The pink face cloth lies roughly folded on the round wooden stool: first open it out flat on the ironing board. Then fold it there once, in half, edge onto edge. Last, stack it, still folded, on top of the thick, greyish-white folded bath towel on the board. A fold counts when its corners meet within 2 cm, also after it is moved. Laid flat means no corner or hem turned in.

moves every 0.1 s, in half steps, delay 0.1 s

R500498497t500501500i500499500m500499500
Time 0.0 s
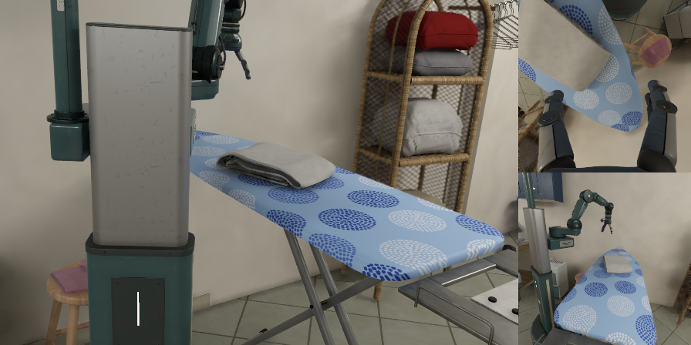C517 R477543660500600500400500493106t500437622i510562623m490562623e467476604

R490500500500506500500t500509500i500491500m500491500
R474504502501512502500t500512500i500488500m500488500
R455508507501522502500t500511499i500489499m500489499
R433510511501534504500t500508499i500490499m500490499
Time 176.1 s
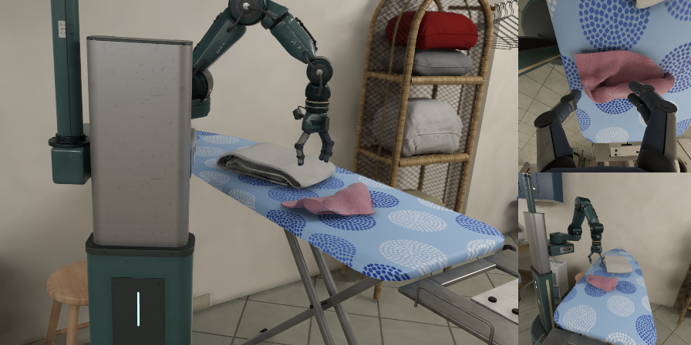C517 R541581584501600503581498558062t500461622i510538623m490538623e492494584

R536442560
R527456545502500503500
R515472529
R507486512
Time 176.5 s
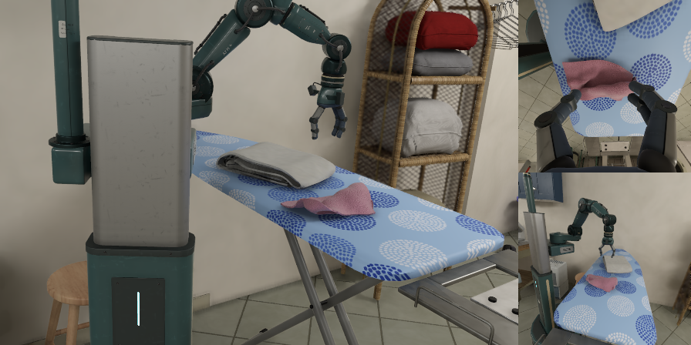C517 R549569596498600504582500558062t500461622i510538623m490538623e495495587

hold
R497498500
hold
R498500497500498500500t500496500i500504500m500504500
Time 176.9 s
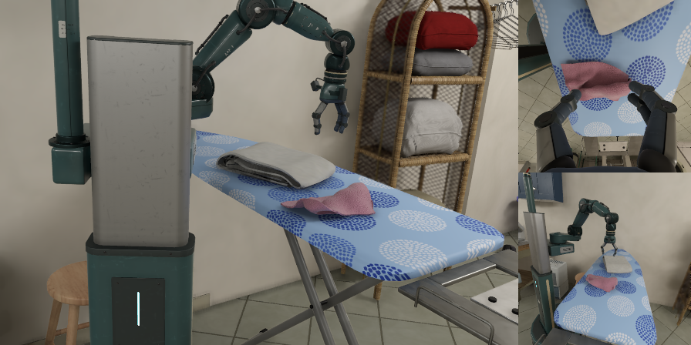C517 R549568597498600504582499558062t500461622i510538623m490538623e496495587

R495502491500490497500t500487500i500513500m500513500
R494504482500480497500t500487500i500513500m500513500
R489508473501466494500
R486512463501452492500
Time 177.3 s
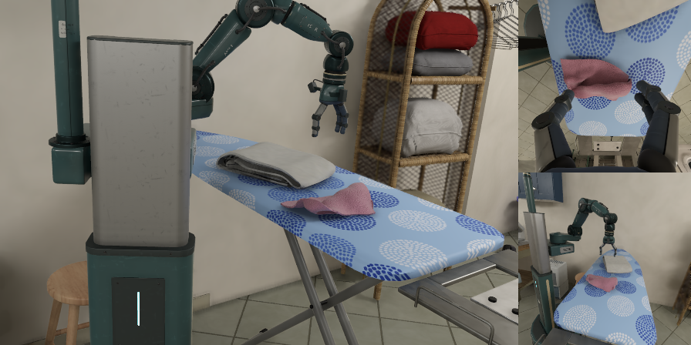C517 R548569594499600504574498567085t500450623i510549623m490549624e495495587

R485514454503442490500
R484516449501438489500
R484518449500436487500
R482518451500434487500
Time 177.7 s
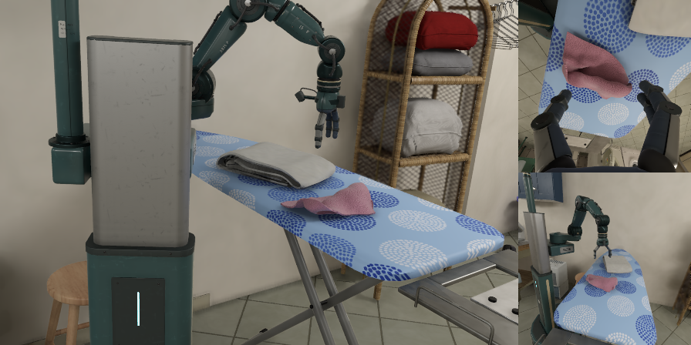C517 R545574583506600506532492594089t500448622i510551623m490551624e490491581

R481516449499434488500
R482516448497434487500
R482518451496434485500
R482516451495436486500
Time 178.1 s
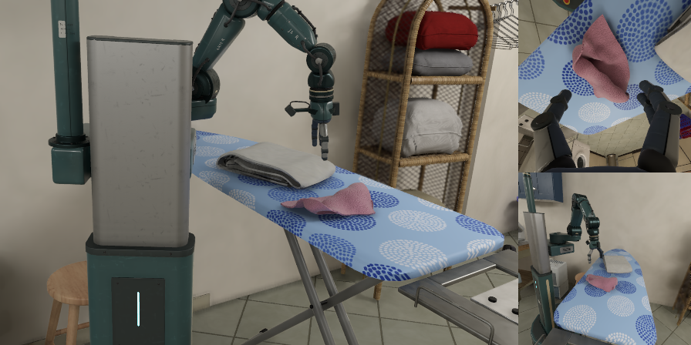C517 R542578572512599509482493598089t500448622i510551623m490551623e488489575

R485514454496440488500
R487514460496448488500
R488510469495460491500
R491506482498472494500
